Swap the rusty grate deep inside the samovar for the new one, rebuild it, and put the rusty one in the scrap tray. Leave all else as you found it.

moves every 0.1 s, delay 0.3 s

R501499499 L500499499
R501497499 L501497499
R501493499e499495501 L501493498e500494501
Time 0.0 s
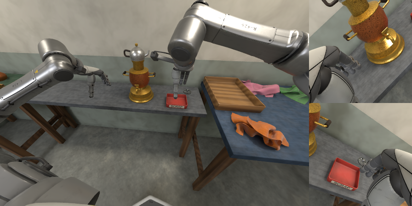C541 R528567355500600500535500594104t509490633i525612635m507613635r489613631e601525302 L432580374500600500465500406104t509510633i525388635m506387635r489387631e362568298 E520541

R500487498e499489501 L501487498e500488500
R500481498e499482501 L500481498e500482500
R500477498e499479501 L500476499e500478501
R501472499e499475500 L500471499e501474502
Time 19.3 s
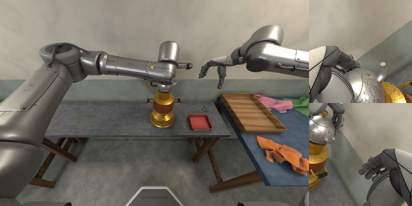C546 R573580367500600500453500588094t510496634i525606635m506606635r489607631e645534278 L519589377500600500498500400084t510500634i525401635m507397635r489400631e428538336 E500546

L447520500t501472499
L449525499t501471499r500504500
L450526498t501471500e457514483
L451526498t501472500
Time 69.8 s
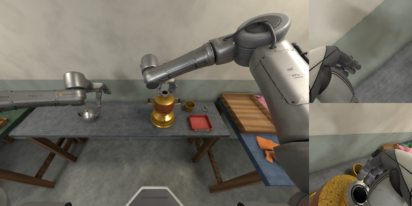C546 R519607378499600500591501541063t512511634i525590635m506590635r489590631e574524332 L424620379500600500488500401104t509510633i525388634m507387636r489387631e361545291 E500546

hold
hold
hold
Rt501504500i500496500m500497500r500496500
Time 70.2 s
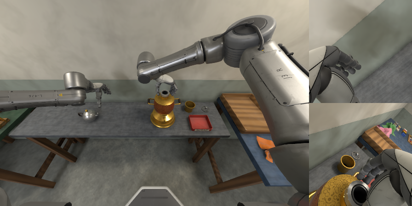C546 R519608378499600500598501521063t512511634i525590635m506590635r489590631e567525333 L424620379500600500488500401104t509510633i525388634m507387636r489387631e360545291 E500546

Rt501506500i500494500m500495500r500495500
Rr500495500
Rt501504500i500495500m500495500r500495500
Rt501504500i500495500m500495500r500495500
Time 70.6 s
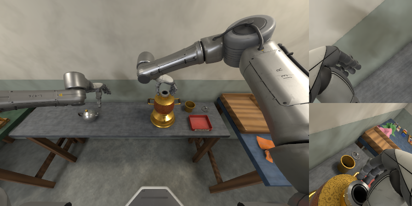C546 R519608378500600499598501521059t512513634i525588635m506589635r489588631e567525333 L424620379500600500488500401104t509510633i525388634m507387636r489387631e361545291 E500546

Rm500495500r500495500
Rt500499500i500500501m501500500r500496500
Rt500509499i499496499m500498499r500497500
Rt501520497i499490499m500495499
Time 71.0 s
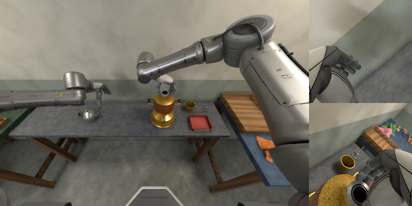C546 R519608378500600499598501521049t513518634i525582635m506583635r489582631e567525333 L424620379500600500488500401104t509510633i525388634m507387636r489387631e360545291 E500546

Rt502526494i499486497m499492498
R501499499500489500500t502524495
R500499498500469500500t502525494i499484497m500490498r500498500
R500499498501453500500t502525495
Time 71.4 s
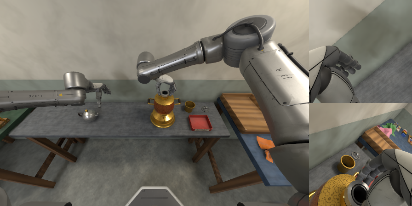C546 R519608378499600499598501521047t514520634i525582635m507583635r489578631e567525333 L424620379500600500488500401104t509510633i525388634m507387636r489387631e360545291 E500546

R501499497501446501500t502525494e540493492
R501499497500446501500t502525494i498485497
R501499497500446501500t502525494
R502499497500446501500t502525494e549502485
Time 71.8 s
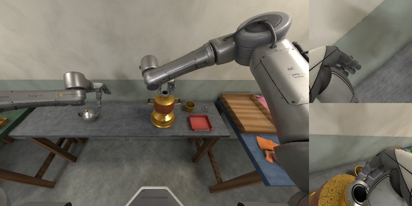C546 R519608378500600500571500570046t514520634i526581635m506583635r489576631e578523331 L424620379501600500488500401104t509510633i525388634m507387636r489387631e360545291 E500546

R502499497500446501500t501525495
R503499497500446501500t501525495e542502482
R503500498500446501500t501524495
R503500498499448501500t501524494e521491486
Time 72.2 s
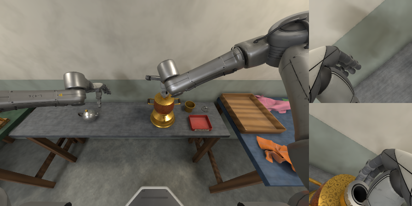C546 R518608377501600500502500600046t514521634i525581635m506583635r489576631e597522325 L424620379500600500488500401104t509510633i525388634m507387636r489387631e360545291 E500546

R503500498499451502500t501524494
R503501498498457502500t501524494m500489497e478459496
R502500500500468501500t501524494e468459500
R502499502501478501500t501523495i499483497e489494503
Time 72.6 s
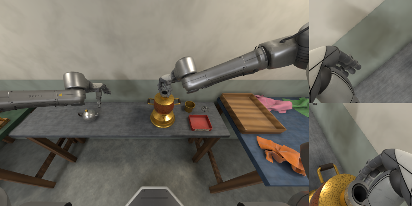C546 R519607377501600500440501580046t514521634i525582635m506584636r489576631e606521320 L424620379500600500488500401104t509510633i525388634m507387636r489387631e360545291 E500546

R501500501500482500500t501524495e510525505
R502500500499482500500t501525494m500490498
R502500499499482500500t501525494i498485497e513538507
R501498499499484500500t501525494
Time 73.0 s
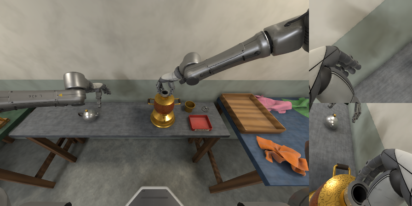C546 R520607378500600501410500544046t514520634i526581635m507583635r489576631e603513319 L424620379501600500488500401104t509510633i525388634m507387636r489387631e361545292 E500546

R501495499499490500500t501525494
R500493499t501524494
Rt501525494
Rt501525494
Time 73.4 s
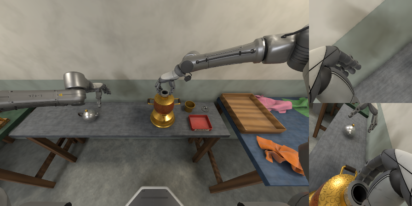C546 R519607377500600500403500524046t514521634i526581635m507583635r489576631e607524320 L424620379500600500488500401104t509510633i525388634m507387636r489387631e360545291 E500546

R501498499t501525494
Rt501525494
R501496499t501525494 Lt500497501i500506501m500503500r500503500
R501489498t501525494 Lt501493501i500509501m500506500r500506500
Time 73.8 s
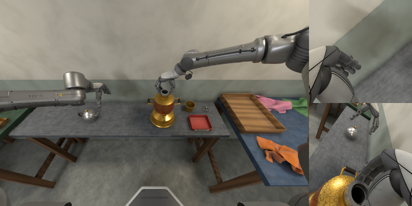C546 R519606377500600499403500524046t514521634i526581635m507583635r489576631e607524320 L424620379500600500488500401104t509510633i525388634m507387636r489387631e360545291 E500546

R504481496500502500500t501525494 L500498499500499500500t502490501i500512501m500509500r500509500
R512475489500506500500t501525494 Lt502490500i500506500m500510500r500510500
R523477481501510500500t501525494 Lt501492500i500505500m500511500r500505500
R533493473501514500500t501525494e526475472 Lt500498500i500504500m500504500r500505500
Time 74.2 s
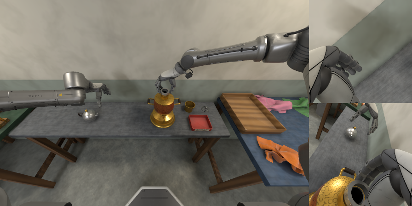C546 R520602377500600499403500524046t514521634i526581635m507583635r489576631e608522319 L424620379501600500489500401092t510503634i525397635m507393636r489393631e360545291 E500546

R540511468500517500500t501525494 L504499498t500497500m500504500r500505500
R542521466499518500500t501525494 L511499499t500497500m500500499
R540524466499519500500t501525494 L520499499500500499500t500502500r500501500
R537529468499519501500t501525494 L533498499501499498500t500500499m500501500r500501500
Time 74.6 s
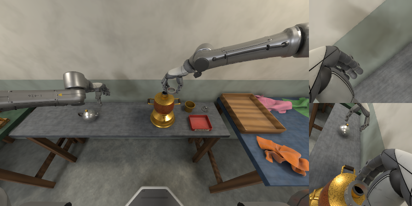C546 R532599368500600500409500542046t514521634i526581635m507583635r489576631e618512308 L424620379501600500489500401078t511497634i524403635m507402636r489401631e360545291 E500546

R533535473500519501500t501525494 L545497499502499497500t500498500i500502500
R527543480500519500500t501525494 L552496499502498497500t500501500i501500500m500501501
R520549488500519500500t501525494 L554496499502498497500t500499500e525513532
R511553496500517500500t501525494 L555497499501498496500i500499500
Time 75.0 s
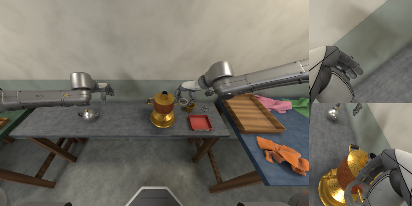C546 R546611355500600499424500565046t514521634i526581635m507583635r489576631e634523295 L436620379503600501490501400076t511495634i524404635m507403635r489403631e364549297 E500546

R505554502500515500500t501525494 L556497499501498496500
R501555505501514500500t501525494 L555497499502498496500
R499555506501514500500t501525494e491554510 L555497498502498496500e534515530
R499555507501514500500t501525494e488553509 L555497498502498496500e536513529
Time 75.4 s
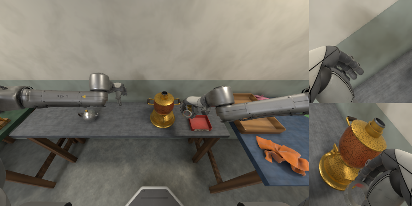C546 R552633352500600499442501582046t514521634i526581635m507583635r489576631e639545294 L459619378508600503494503400075t511494634i525403636m507403636r489403631e374555310 E500546

R499552507501513500500t501525494e487550507 L554497498502498496500e539513527
R499546506501511500500t501525494e487544504 L551497498502498497500e539513525
R498536504501509500500t501525494 L545497499501498497500e537512521
R498524502t501525494 L534497498501499497500e529508515
